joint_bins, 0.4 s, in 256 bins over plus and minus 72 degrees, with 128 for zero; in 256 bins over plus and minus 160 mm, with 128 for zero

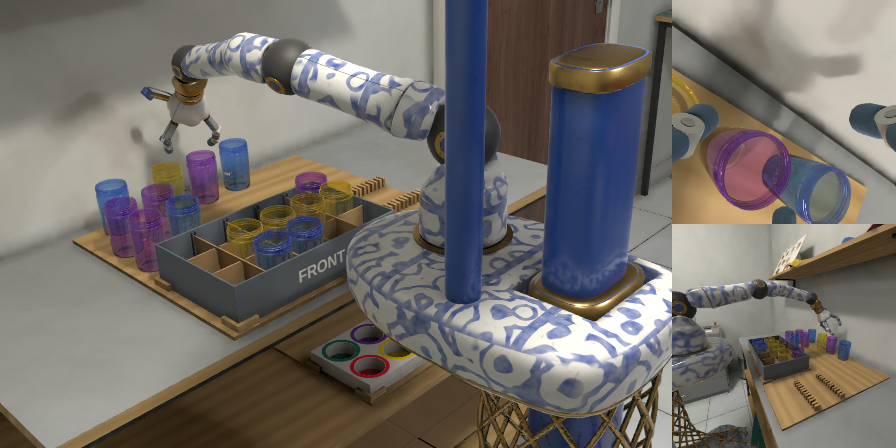R joints -14 73 -34 37 17 40 86, 849 -15 172, 57 -24 -79, 2 -95 31, 92, tips 0 -54 147, 47 27 147, -47 27 147. Torso joints 588. Base. Camera -712 990 803, 66 -61 -43, -70 -72 -5

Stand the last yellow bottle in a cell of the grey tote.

128 128 128 128 128 128 128 166 128 128 128 128 128 128 128 128 128 128 128 136 128
